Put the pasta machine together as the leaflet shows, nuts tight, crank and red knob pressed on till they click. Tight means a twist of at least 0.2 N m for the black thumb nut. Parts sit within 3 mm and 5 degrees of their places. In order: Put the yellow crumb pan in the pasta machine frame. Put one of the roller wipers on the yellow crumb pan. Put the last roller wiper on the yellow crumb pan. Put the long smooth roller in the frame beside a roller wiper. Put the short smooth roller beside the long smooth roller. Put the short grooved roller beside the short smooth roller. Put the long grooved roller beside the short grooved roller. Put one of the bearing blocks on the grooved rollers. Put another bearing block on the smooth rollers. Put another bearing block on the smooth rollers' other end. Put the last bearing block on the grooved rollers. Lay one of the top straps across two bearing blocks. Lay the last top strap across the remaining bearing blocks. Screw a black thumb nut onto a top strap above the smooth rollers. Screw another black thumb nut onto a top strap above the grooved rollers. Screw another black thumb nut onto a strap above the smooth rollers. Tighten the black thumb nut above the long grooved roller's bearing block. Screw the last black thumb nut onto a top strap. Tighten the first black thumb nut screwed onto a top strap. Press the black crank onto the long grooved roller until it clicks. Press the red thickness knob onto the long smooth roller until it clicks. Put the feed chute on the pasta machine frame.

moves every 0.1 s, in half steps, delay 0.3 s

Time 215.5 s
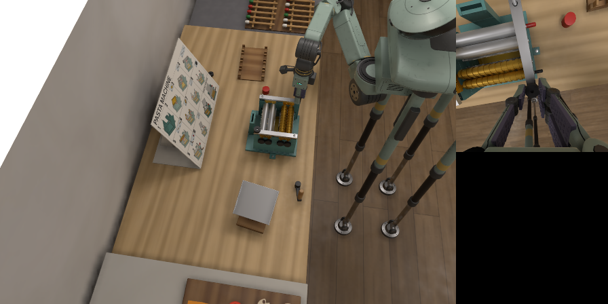C558 R571810508500600500554500584023e611764588

R500496500500612500510e524470491
R500496500500572500508e509488496
hold
R500502500500504500500
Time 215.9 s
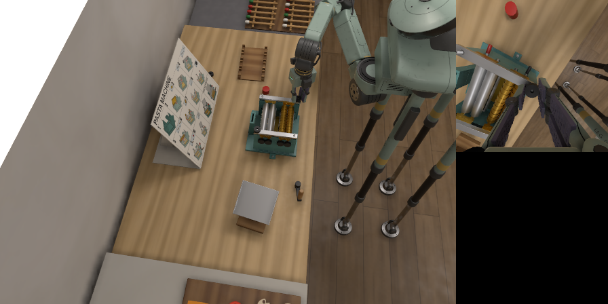C558 R571810508500600500599500511024e614760586

R500500500500492500500
R500500500500450500500
R500500500500406500500e442566514
R500502500500384500500
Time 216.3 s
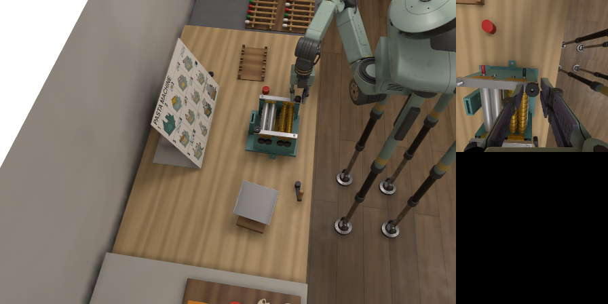C558 R571810508500600500600500490032e614760586

R500502500500378500500e451556503
R501500498502380501500e479520499
R501498498502382501500e497498498
R500500500500380500500e501498498
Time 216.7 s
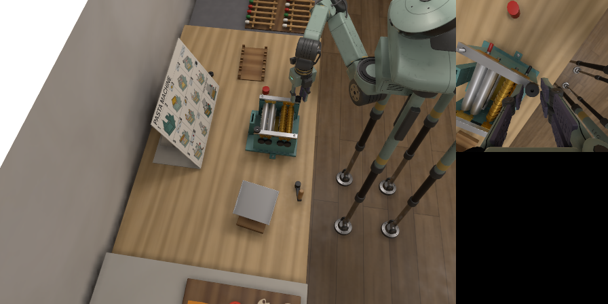C558 R571810508500600499583500556031e602774589

R500500500500382500500e504498500
R500500500500380500500e502500501
R502500501500380500500e498502499
R502500501500380500500e501498498
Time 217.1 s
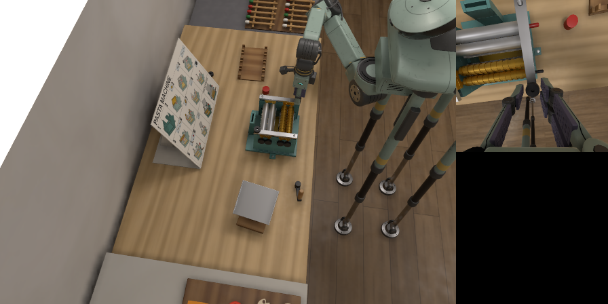C558 R571810508500600500509500600031e602774589

R500500500500380500500e500500500
R500500500500380500500e496504500
R500500500500380500500e500500500
R500500500500378500500e501498498
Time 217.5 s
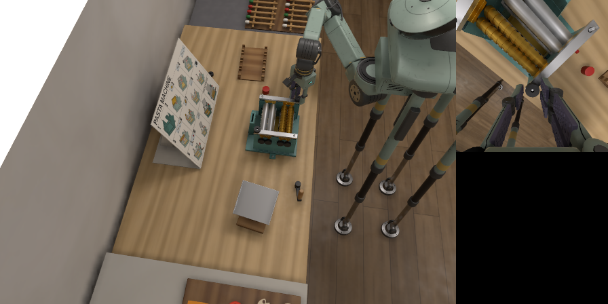C558 R571810508500600500428500569031e602774589

R500500500500382500500e504496500
R499500502500382500500e501498498
R499500502500380500500e496506500
R500500500500380500500e498502499
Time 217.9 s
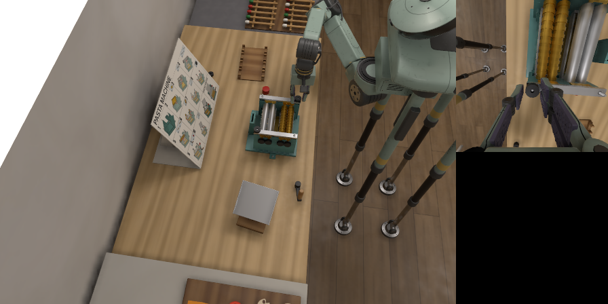C558 R571810508500600500401500487031e602774589

R500500500500380500500e500500500
R500500500500380500500e504494500
R500500500500378500500e500498500
R500500500500380500500e496504500
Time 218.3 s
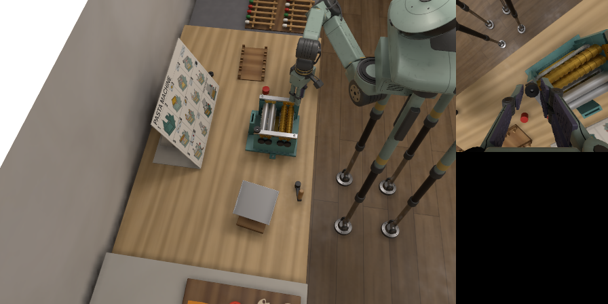C558 R571810508500600500447500415031e602775589

R500500500500382500500e491510499
R499500502500378500500e480522498
R500500500502386501469e474526496
R498500499500430500500
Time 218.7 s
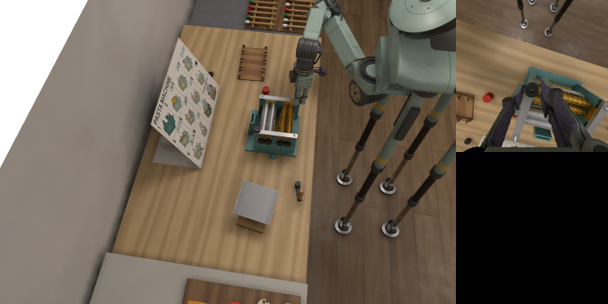C558 R571810508500600500533500406031e601775589

hold
R500500500
hold
hold
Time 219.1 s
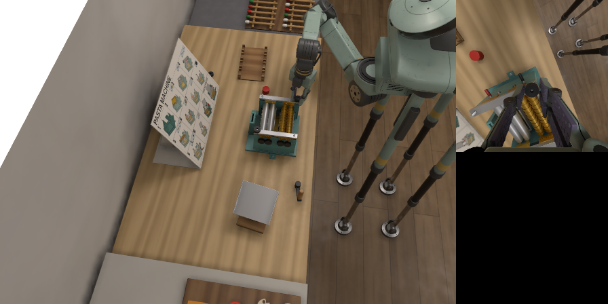C558 R571810508500600500584500446024e597780588

hold
hold
hold
hold
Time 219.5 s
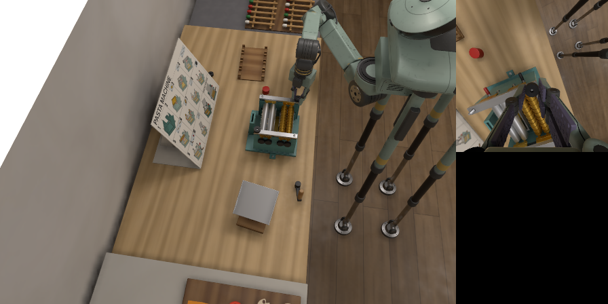C558 R571810508500600500584500446024e597780588

R500502500
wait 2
R500502500500548500500e533462503
R500502500500598500500
R500502500502618501500e570418496
R500502500502622501500e556434492
R502502501500620500500e532466493
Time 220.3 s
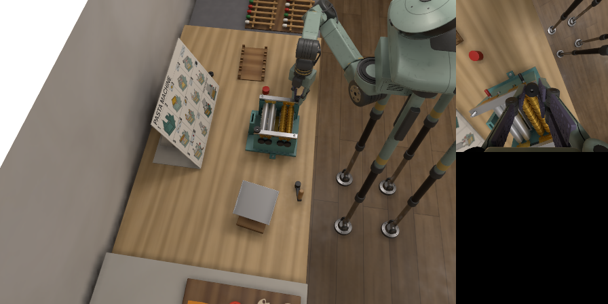C558 R571810508500600500568500427023e603773589

R502502501500618500500e508492498
R502502501500618500500e500502500
R501502498500618500500e496504500
R501502498500622500500e498500499
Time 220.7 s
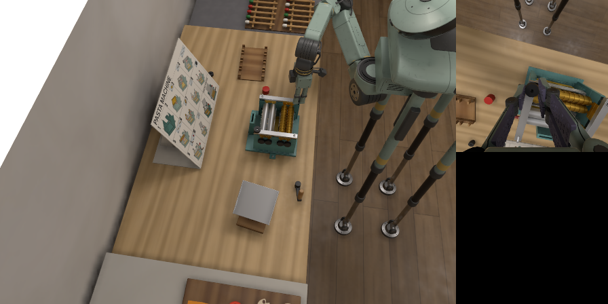C558 R571810508500600500485500401023e611764588

R501502498500620500500e505492499
R501502498500620500500e501498498
R501502498500618500500e500500500
R501502498500620500500e497502501
